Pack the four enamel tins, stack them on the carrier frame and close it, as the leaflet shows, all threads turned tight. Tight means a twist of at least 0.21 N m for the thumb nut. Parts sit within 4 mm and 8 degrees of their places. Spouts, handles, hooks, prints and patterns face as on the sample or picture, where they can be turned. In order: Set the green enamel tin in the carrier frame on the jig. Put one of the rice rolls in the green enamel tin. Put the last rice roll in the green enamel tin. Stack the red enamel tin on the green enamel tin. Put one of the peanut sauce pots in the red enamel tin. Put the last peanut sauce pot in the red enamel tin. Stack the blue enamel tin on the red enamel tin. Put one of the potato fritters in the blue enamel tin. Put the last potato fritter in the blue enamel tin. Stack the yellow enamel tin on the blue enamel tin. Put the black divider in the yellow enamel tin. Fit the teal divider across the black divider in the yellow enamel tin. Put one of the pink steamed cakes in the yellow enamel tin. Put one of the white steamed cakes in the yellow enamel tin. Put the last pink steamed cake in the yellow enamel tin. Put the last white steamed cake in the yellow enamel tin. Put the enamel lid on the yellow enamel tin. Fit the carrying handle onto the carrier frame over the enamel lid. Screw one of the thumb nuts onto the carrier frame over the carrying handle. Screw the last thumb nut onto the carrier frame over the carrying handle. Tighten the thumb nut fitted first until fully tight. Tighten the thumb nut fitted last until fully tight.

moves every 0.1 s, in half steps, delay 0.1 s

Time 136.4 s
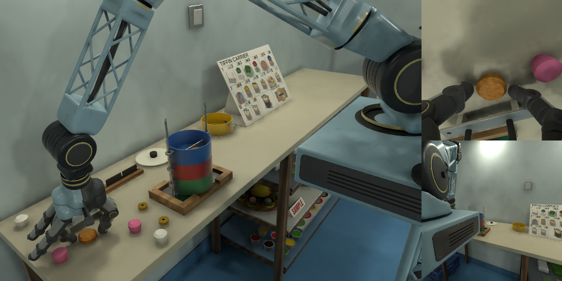C526 R415639411486598516411495454049t500462676i530620661m500534678r470619662e491481425

Rt500504500m500495500
Rt500504500m500495500
Rt500504500m500495500
Rt500501500m500498500
Rt500502500i500502498m500497499r500503497
Rt500503500i500500499m500496499r500502499
Ri500499500r500501499
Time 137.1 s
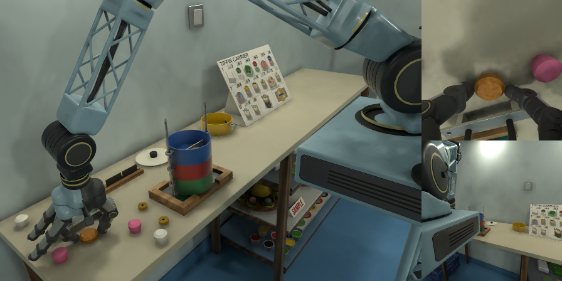C526 R415639411486598516411495454043t500462676i530620662m500529678r470618663e491481425

Rm500497499r500501499
Ri500502498r500499500
Rr500496503
Ri500504497r500496503
Rr500496503
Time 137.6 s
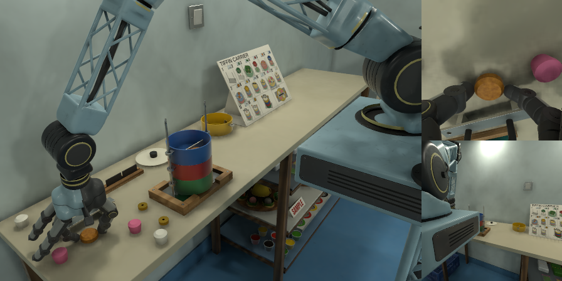C526 R415639411486598516411495454042t500463676i530614666m500528678r470617663e490481425

hold
hold
R500484500
R500460500
R500434500t500504499
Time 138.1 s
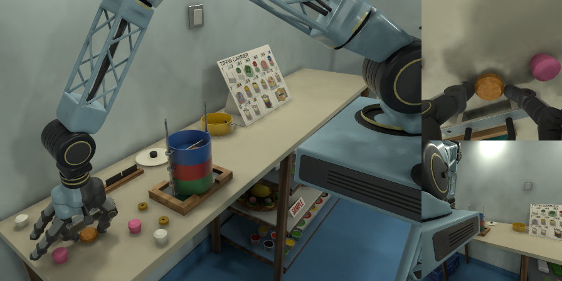C526 R415638411486598516411495454041t500463676i530617664m500528678r470614666e491481425

R501420502e532456522
R494420513500498500500
R488424531499494498500
R494420548499490498500
R506418560499486498500
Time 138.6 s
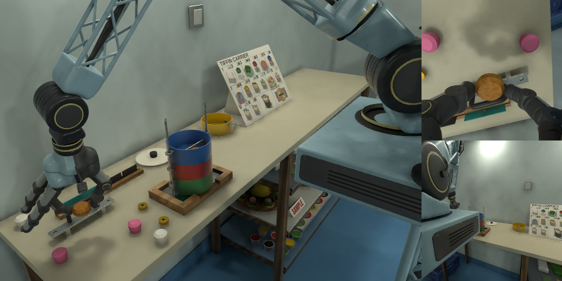C526 R413618415485598516413494451040t500464676i530617664m500528678r470614666e499470431

R522418571500484500500
R534426575500484500500
R545434578500484500500
R555442579499484498500
R562448579499484498500
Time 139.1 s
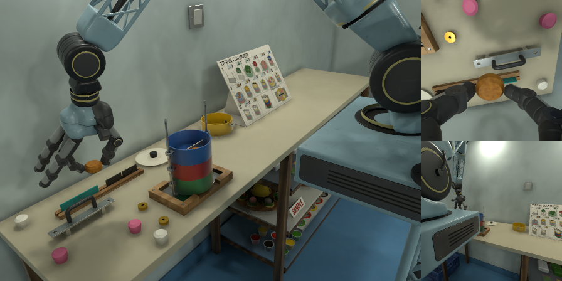C526 R421599433482597514421494439040t500465675i530617664m500528678r470614666e515457444

R567454576499482498500
R571458574499482498500e582460546
R577464573499482498500e583464543
R581470572499484498500e583464536
R586474567500484500500e583466529
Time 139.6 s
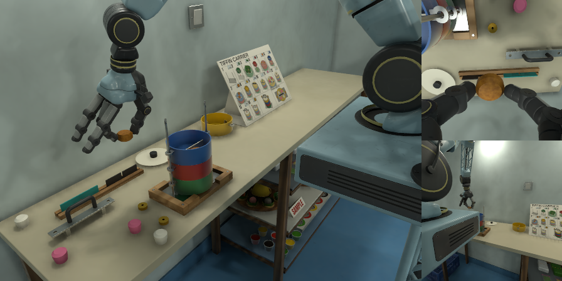C526 R439588452481598510432494427040t500465675i530617664m500528678r470614666e536445455

R586478560500484500500e581470521
R587486555499486498500
R585494544499488498500
R581500533499488498500
R571506520499490498500
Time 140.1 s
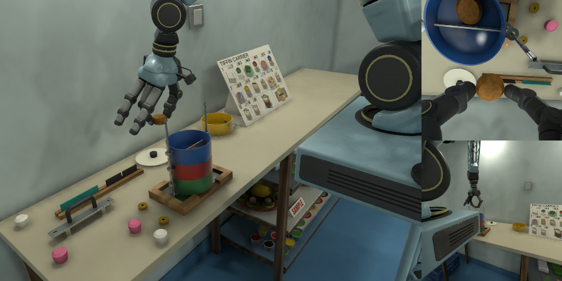C526 R461585466479597508442494419040t500465675i530617664m500528678r470614666e557437460

R559512509500494500500
R540526501502496499500
R526536496
R511548498
R504552500499500498500
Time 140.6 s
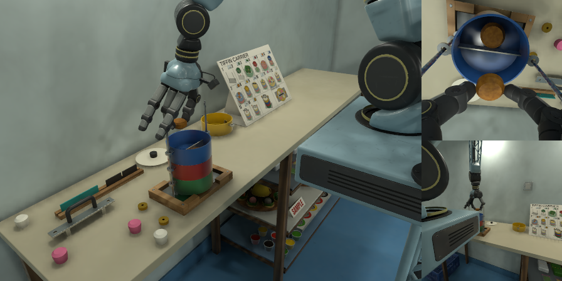C526 R473591468479598507446495416040t500465675i530617664m500528678r470614666e563435460

R502546499
R500534500
R500520500
hold
R500500500
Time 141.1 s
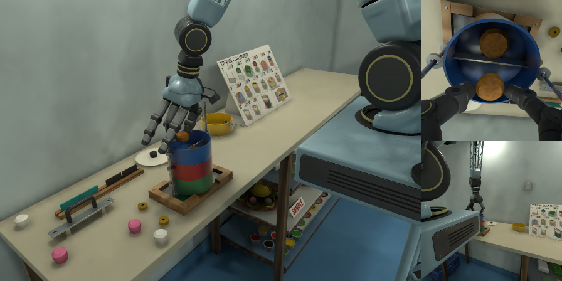C526 R473600468480598507446495416040t500465675i530617664m500528678r470614666e555439463

hold
hold
R499506498
R496514498
R496518498
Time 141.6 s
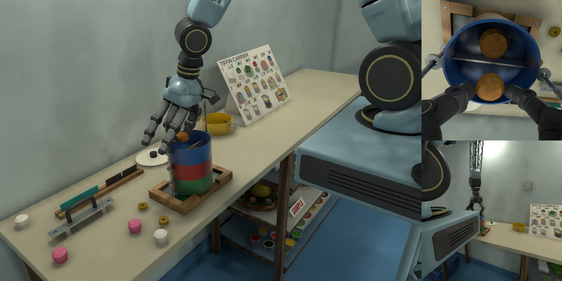C526 R473601467480598507446495416040t500465675i530617664m500528678r470614666e554439462

R497516499
hold
R502502499
hold
hold
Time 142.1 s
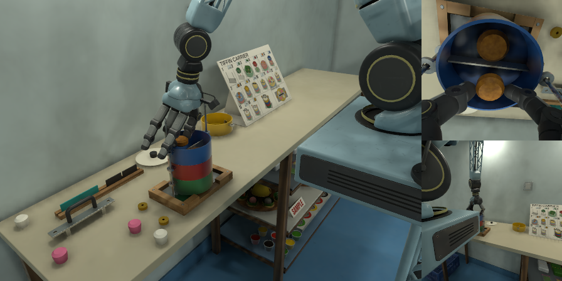C526 R473603467480598507446495416040t500465675i530617664m500528678r470614666e551440463

Rt500502500
Rt500501500m500499500
Rt500499500i500501500m500501500
hold
Rt500498500m500501500
Rt500498500i500501499m500502500r500501499
Ri500504497m500505500r500506496
Rt500499500i500506496r500508494
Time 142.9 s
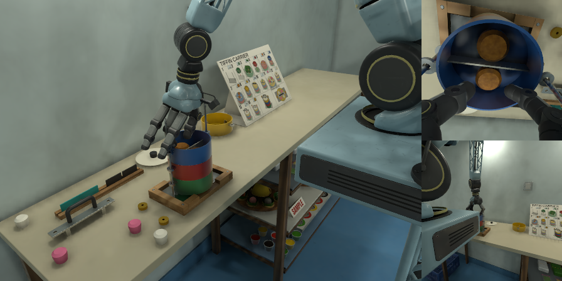C526 R473603467480598507446495416042t500463676i530617663m500529678r470614666e551440463

Rt500501500i500505495r500508494
Ri500503497r500505496
Ri500503498r500504496
R500498500i500505496
R500494500i500504496r500503497
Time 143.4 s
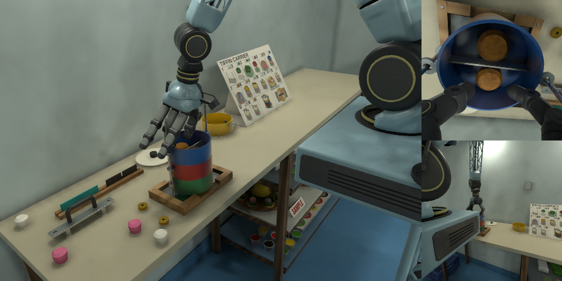C526 R473603467480598507446495416047t500463676i530620661m500534678r470622659e551440463

R500490500r500503497
R500490500r500503497
R500492500r500503497
hold
Rr500503497
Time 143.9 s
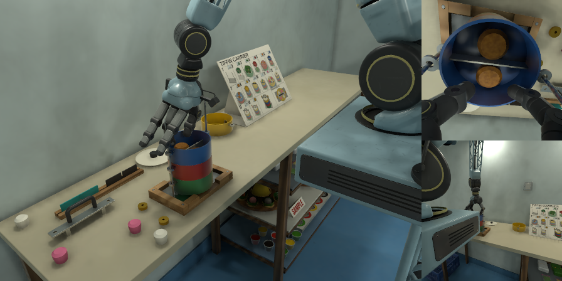C526 R473601467480598507446495416047t500464676i530624657m500534678r470620661e553440462

hold
R500498500
R500480500r500503497
R500458500r500506494
R500438500
R501432502
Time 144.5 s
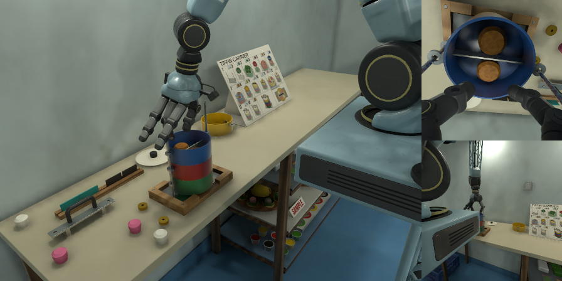C526 R473596467480598507446495416047t500464676i530624657m500534678r470618663e556438462

R500440500
R500454500
R500472500
hold
hold
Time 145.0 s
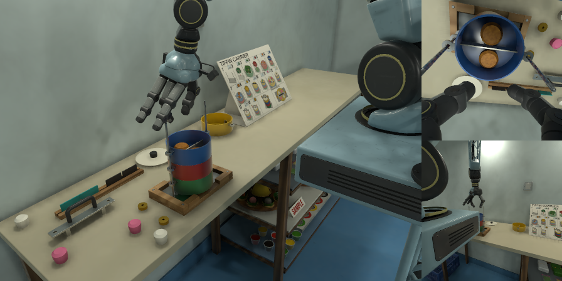C526 R473584467480598507446495416047t500464676i530624657m500534678r470619662e566433457

hold
Rt500497500m500503500
Rt500493500m500507500
Rt500490500m500510500
Rt500488500m500512500
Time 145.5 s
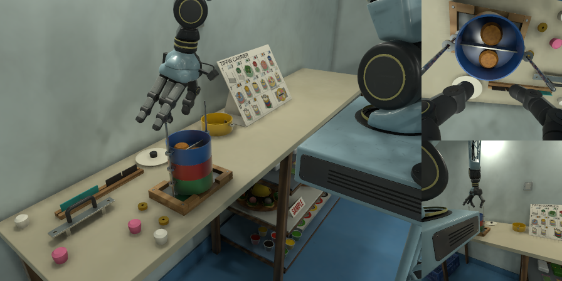C526 R473584467480598507446495416054t500460676i530624657m500538678r470619662e567433457

Rt500488500m500512500
Rt500487500m500512500
Rt500487500m500512500
Rt500487500m500512500
Rt500487500m500512500
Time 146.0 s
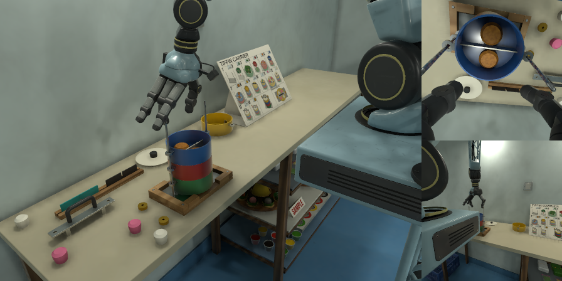C526 R473584467480598507446495416088t500444676i530624657m500555678r470619662e567433457

Rt500487500m500512500
Rt500487500m500512500
Rt500488500m500512500
R499498498t500488500m500512500
R497482495498500501500t500489501m500512500
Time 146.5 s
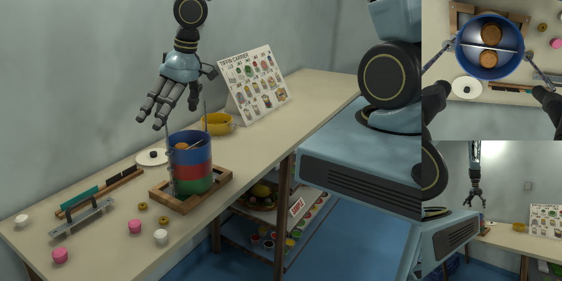C526 R473584467480598507446495416123t500426676i530624657m500573678r470619662e567433457

R492462491496500500500t500487500m500511500
R485446479492498498500t500486500m500511500
R475444463488498496500t500492500m500508500
R465460451487498494500e498508515
R462484446487500494500t500498500e480516529
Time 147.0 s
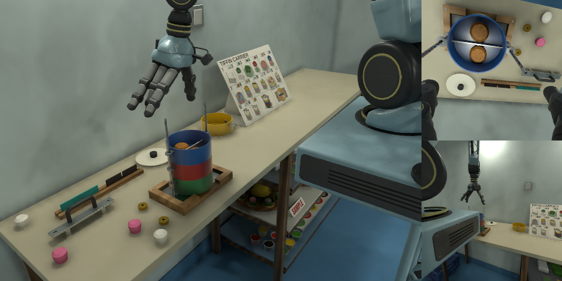C526 R469573462481598501446491416152t500409676i530624657m500590678r470619662e571432456

R464514449485500495500e462526542
R468540456485498495500
R477566467485496495500
R484582477485498495500
R490584487486498497500
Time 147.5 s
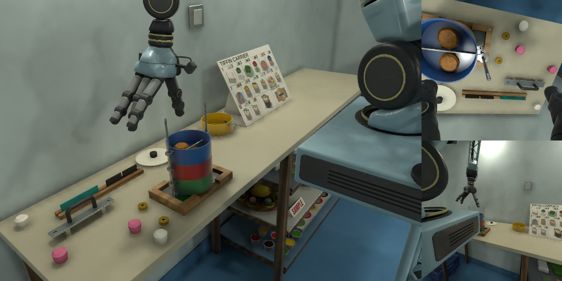C526 R461581450487598489447483417152t500407676i530624657m500591678r470619662e561439466

R497578495489498497500
R500562500
R503550501
R502534499
R502522499
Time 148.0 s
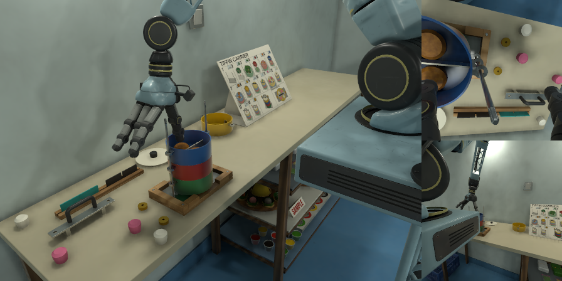C526 R460598449489598482447479418152t500407676i530624657m500591678r470619662e549449478

R500514500
R500510500
hold
hold
R501502502t500501500
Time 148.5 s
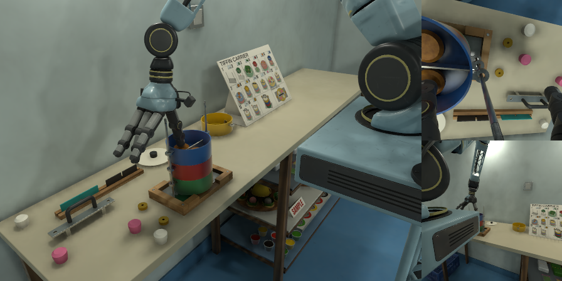C526 R460601449489598483447480418152t500407676i530624657m500591678r470619662e547451478

R500502504t500501499
R501502506
R501500506
hold
Rt500499500
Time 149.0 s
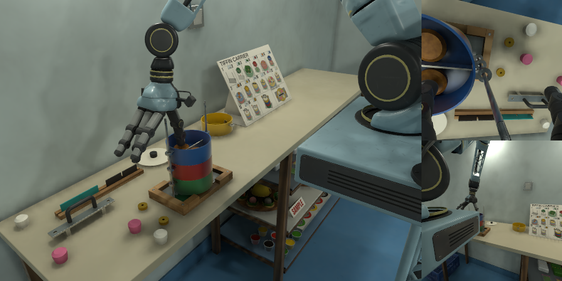C526 R461601450489598483447480418152t500408675i530624657m500591678r470619662e547451478

R500498500
R500494500t500499500
R500484500
R500476500
R500480500
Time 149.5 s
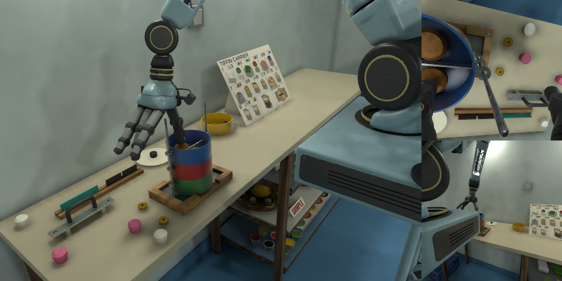C526 R461599450488598483447479418152t500407675i530624657m500591678r470619662e548450478

hold
hold
hold
R503480498
R507462496
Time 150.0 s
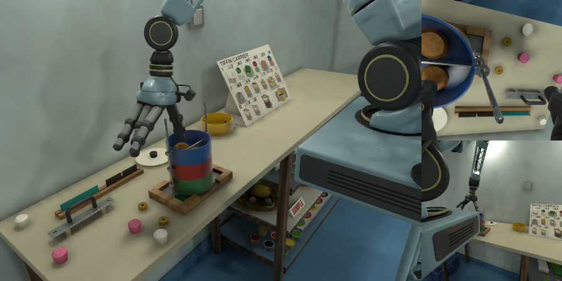C526 R461597450488598483447479418152t500407675i530624657m500591678r470619662e550449478

R516454488
R524464481
R531486474
R534506472
R534528475
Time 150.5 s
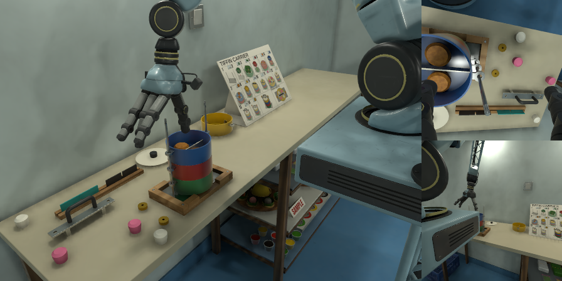C526 R466590445488598483447479418152t500407675i530624657m500591678r470619662e557443473

R527540479
R517544485
R509538492
R505526497
R502516499
